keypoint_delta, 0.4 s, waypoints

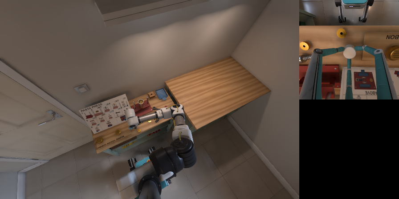R -156 1179 365, 0 100 0, -100 0 8, 38, tips 0 -23 199, 23 14 199, -23 13 199. Camera 1212, 0 87 49, 100 0 0

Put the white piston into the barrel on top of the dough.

R504472503485499502514499500t500520493i474484490m526485490
